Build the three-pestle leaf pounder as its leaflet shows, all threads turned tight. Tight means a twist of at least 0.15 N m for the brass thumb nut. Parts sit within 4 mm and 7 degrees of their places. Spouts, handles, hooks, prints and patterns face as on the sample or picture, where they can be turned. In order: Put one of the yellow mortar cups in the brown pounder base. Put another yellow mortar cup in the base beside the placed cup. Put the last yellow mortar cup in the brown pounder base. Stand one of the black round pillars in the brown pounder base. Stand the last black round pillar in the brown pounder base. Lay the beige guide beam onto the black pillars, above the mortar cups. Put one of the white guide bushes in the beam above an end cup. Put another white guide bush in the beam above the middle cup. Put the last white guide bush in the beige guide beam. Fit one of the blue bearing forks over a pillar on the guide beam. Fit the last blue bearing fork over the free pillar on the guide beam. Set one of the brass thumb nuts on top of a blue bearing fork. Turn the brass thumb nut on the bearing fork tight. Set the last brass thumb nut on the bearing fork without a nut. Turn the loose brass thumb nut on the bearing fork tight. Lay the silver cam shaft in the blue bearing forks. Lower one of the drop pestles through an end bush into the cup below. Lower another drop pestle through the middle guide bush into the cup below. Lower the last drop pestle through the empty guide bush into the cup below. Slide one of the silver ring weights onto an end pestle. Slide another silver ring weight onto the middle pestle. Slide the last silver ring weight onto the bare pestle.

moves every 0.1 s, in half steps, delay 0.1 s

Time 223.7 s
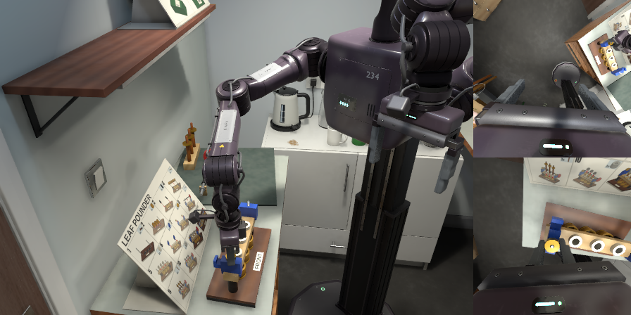C531 R487692436500600500503500600028e493600506 L567590385500600500438500579110e638523414

R501498504502610500500
R501498504502610500500e505496493
R501498504500608500500
R501498504502608500500e505498493
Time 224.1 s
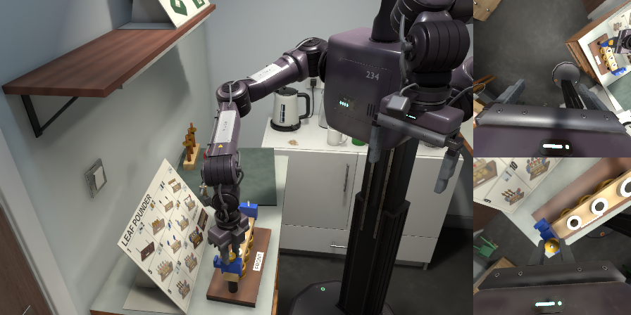C531 R487692436500600500576500565028e494602507 L567590385500600500438500579110e638523414

R501498504502610500500
R501498504500610500500e503498494
R501498504500604500500
R501498504500586500500e505502493
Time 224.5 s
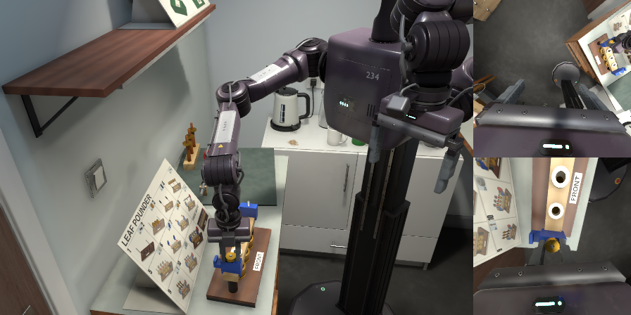C531 R487692436500600500599500489028e493602507 L567590385500600500438500579110e638523414

R501498504500564500500e503494492
R501498504500536500500
hold
hold
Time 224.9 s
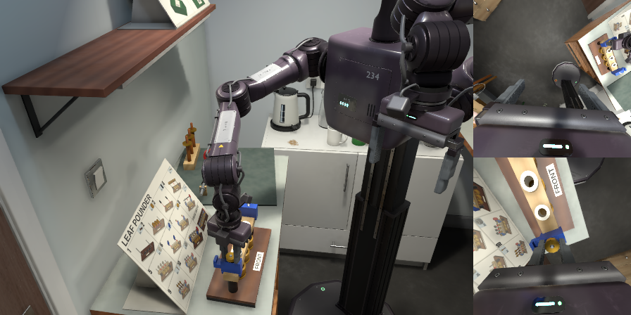C531 R487692436500600500587500451028e493602507 L567590385500600500438500579110e638523414

R501498504500532500500
R501498504500560500500
R501498504500544500500e505502495
R501498504500516500500
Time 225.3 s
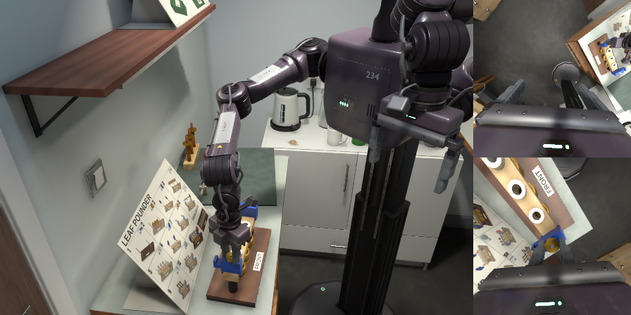C531 R487692436500600500571500429028e494604507 L567590385500600500438500579110e638523414

hold
hold
R501498504500532500500
R501498504500560500500
